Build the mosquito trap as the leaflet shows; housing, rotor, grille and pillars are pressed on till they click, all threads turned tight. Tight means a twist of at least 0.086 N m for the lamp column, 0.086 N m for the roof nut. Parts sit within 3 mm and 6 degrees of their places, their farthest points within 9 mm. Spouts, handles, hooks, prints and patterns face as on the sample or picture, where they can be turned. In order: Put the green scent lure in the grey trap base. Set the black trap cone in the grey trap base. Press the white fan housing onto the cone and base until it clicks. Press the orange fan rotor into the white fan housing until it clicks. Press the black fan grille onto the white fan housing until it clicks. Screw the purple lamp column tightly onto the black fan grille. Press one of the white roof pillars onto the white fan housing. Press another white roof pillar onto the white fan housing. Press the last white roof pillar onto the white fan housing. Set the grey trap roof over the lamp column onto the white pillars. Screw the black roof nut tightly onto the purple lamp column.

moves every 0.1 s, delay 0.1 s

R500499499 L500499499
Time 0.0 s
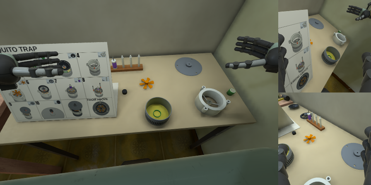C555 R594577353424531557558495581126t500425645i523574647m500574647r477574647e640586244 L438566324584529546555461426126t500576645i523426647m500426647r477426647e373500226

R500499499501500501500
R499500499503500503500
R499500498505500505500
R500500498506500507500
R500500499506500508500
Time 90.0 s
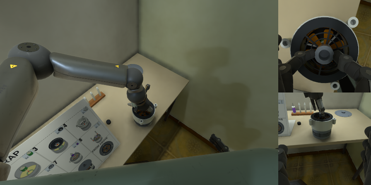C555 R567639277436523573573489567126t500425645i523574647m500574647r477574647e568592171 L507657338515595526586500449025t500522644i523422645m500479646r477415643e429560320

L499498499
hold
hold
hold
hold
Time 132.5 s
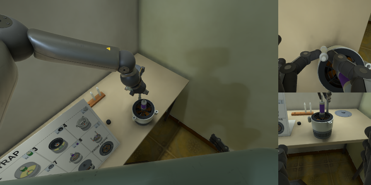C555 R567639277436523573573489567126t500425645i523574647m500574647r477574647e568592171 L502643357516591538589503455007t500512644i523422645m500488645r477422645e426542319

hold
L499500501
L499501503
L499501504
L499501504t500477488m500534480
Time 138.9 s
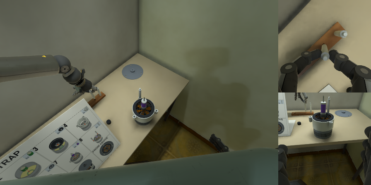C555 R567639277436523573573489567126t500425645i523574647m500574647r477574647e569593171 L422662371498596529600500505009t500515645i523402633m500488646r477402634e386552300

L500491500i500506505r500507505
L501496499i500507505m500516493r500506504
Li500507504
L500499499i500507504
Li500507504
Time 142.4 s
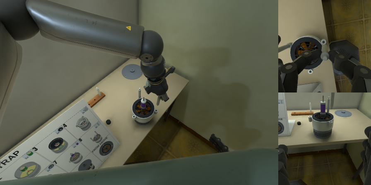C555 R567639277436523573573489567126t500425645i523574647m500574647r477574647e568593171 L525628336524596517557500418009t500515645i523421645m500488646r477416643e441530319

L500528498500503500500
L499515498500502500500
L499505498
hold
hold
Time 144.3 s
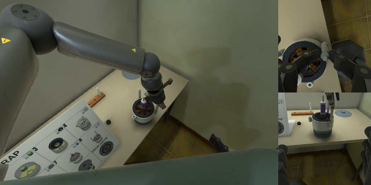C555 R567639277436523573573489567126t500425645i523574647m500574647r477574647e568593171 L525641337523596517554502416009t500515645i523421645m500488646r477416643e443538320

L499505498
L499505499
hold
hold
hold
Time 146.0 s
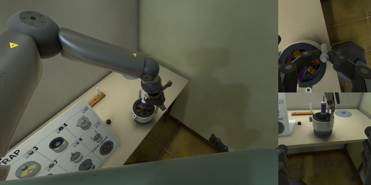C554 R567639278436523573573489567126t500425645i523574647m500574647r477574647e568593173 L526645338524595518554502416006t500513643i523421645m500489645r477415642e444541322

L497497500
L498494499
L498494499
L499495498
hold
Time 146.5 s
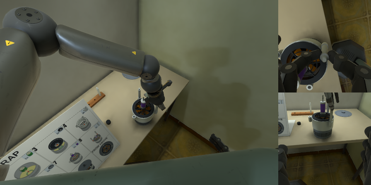C555 R567639277436523573573489567126t500425645i523574647m500574647r477574647e568592171 L525643337523596517554502416007t500513643i523421645m500489645r477415642e443539320

hold
hold
hold
L501500498
L503501498
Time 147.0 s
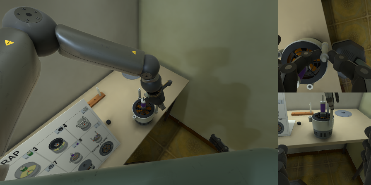C555 R567639277436523573573489567126t500425645i523574647m500574647r477574647e568592171 L525643337523596517554502416007t500513643i523421645m500489645r477414642e443540320

L504502498
L504502498t500478489i500501500m500535479r500498498
L502501498t500492497m500513495r500499499
Lt500501500i500499500m500500501r500499500
L499500498i500499500m500499500
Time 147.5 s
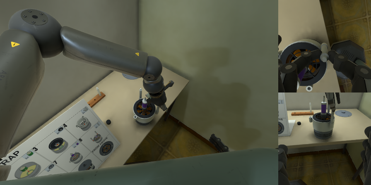C555 R567639277436523573573489567126t500425645i523574647m500574647r477574647e568593171 L527644337523596518554502416008t500514644i523423645m500488646r477417644e445541321

Lt500501499
Lm500500499
L499498498t500503500i500497499m500498500r500498499
L499491498t500507501i500490495m500494500r500493495
L499482499t500505501i500487493m500496500r500491494
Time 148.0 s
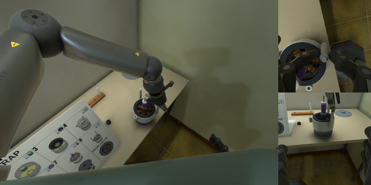C555 R567639277436523573573489567126t500425645i523574647m500574647r477574647e568593171 L527644336523596517554502416014t500516643i523419644m500484646r477413641e445540320

L499473500500499500500t500507501i500489493m500494500r500491493
L497469500500498500500t500504501i500488491r500493495
L491471502500497500500i500490492e492478495
L482475507500495500500i500491493r500496497e484480495
L470481512500493499500i500494495r500496496e472488496
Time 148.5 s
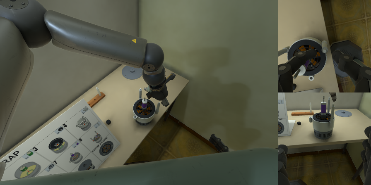C555 R567639277436523573573489567126t500425645i523574647m500574647r477574647e568592171 L525629338523596518557502418027t500523645i523402633m500478646r477405636e440529318

L459486518501490499500t500501500r500496496
L452492520501488499500r500496497
L449496521501486499500r500496497
L449501522501485499500
L451504521501485499500r500496497
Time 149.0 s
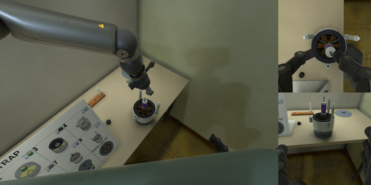C555 R567639277436523573573489567126t500425645i523574647m500574647r477574647e569593171 L502624348520595524574502433028t500524645i523398629m500478646r477402633e419528315

L451505521501484499500r500496496
L450507521501483499500
L451510521502483499500r500496497
L452512521502483499500
L452515520501483500500e479509491
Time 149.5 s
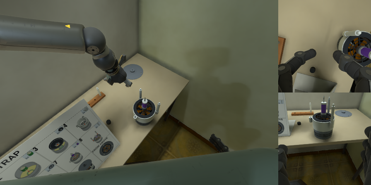C555 R567639277436523573573489567126t500425645i523574647m500574647r477574647e569593171 L475629360514594532591501459028t500524645i523398629m500478646r477400631e402533309

L453516520502484500500r500499499e481509491
L455519520502484500500e484513493
L456522519502485500500e486515494
L457525519502486500500
L458527518502487500500
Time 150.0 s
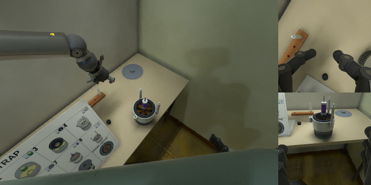C555 R567639277436523573573489567126t500425645i523574647m500574647r477574647e569592171 L447641373503593537600500490028t500524645i523398629m500478646r477398629e393540305

L462528516501489500500
L467528514501491500500
L475522510501494500500
L484515506501496500500
L493506502
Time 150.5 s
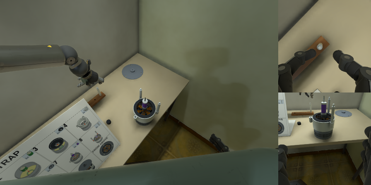C555 R567639277436523573573489567126t500425645i523574647m500574647r477574647e569592171 L431653380498592538600500505028t500524645i523398629m500478646r477398629e391549304

hold
hold
L501499499
hold
hold
L501499499
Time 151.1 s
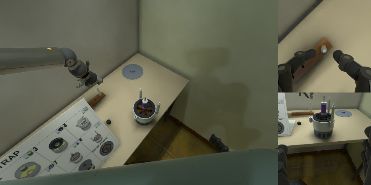C555 R567639277436523573573489567126t500425645i523574647m500574647r477574647e569592171 L430655380498592539600500506028t500524645i523398629m500478646r477398629e391549304

L502500499
hold
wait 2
L499505499
L499513500
L499518500
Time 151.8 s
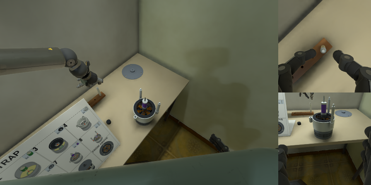C555 R567639277436523573573489567126t500425645i523574647m500574647r477574647e569592171 L430657380498592539600500506028t500524645i523398629m500478646r477398629e392551305

L499520499501500500500
L500518499
L500515498t500499500m500501500
L500513499t500495500m500504500
L501512499
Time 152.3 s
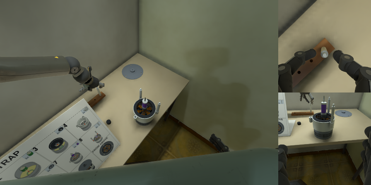C555 R567639277436523573573489567126t500425645i523574647m500574647r477574647e569592171 L430667381498592539600500506028t500523645i523398629m500478646r477398629e393557306

L501506499m500504500
Lt500495500m500504500
Lt500496500m500504500
Lt500496500m500504500
Lt500496500m500504500
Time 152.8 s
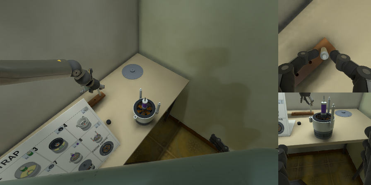C555 R567639277436523573573489567126t500425645i523574647m500574647r477574647e569592171 L430669381498592539600500505014t500516645i523398629m500485646r477398629e394558306

L500498499t500496500m500504500
L500494499t500501500m500501500
L500488499t500497499i500501501m500506498r500501501
L500483500t500493497i500506505m500512495r500505504
L500482500t500489496m500516493r500506505
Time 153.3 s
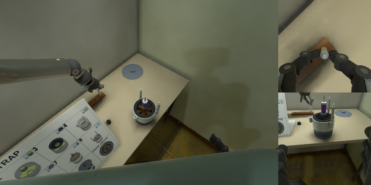C555 R567639277436523573573489567126t500425645i523574647m500574647r477574647e569592171 L430665381498592540600500506011t500515645i523399630m500487646r477399630e393555305

L500483499i500506505r500506505
L500485499t500489496i500506505r500506505
L501490499t500490496i500506505m500515494r500506505
L500497499i500507505r500507505
Lr500506504
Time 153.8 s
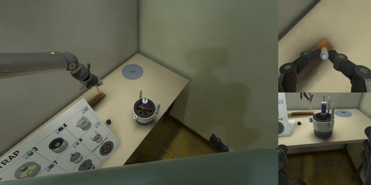C555 R567639277436523573573489567126t500425645i523574647m500574647r477574647e569592171 L430659381498592539600500505009t500514645i523407637m500487646r477407637e391552304

hold
L501498498i500503502r500504502
L504493495500501500500i500504502r500504502
L509487492500502500500
L516479486500503500500r500505502e499485499
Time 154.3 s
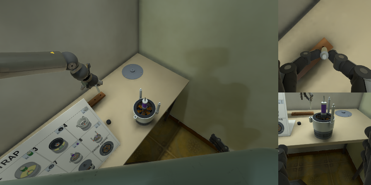C555 R567639277436523573573489567126t500425645i523574647m500574647r477574647e569592171 L431658379498592539600500505009t500514645i523414642m500487646r477415642e391550304

L522473481500505500500i500503502r500505502
L527469477500507500500i500504502r500505502
L529468474500507500500r500504502
L531470473500508500500
L533473471499509500500
